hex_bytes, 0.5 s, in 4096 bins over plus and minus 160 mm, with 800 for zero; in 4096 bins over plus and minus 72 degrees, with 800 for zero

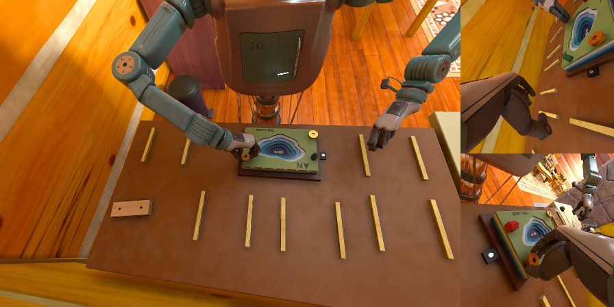R -25 642 315, 5 99 -14, 97 -1 24, 23, tips 14 27 124, 23 65 125, 6 65 125. L 373 583 291, 6 89 -46, 78 24 57, 28, tips 16 -17 107, 16 -76 107, 6 -43 74. Base. Camera 722, -11 89 45, 99 12 0

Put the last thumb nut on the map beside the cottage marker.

8047FA81288D7F6B7CE90800800800800800800800800800800800800800800800B578008008008008008008008008007FE802801
